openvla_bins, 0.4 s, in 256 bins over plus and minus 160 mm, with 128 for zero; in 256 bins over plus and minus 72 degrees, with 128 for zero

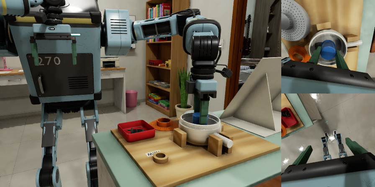R -291 -110 684, 0 97 22, -96 6 -26, 110. L 184 72 616, 1 97 23, 4 23 -97, 45. Base. Camera 297, 0 -97 -22

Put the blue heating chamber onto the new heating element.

128 128 128 128 128 128 255 128 128 128 128 128 128 144 128 128 128
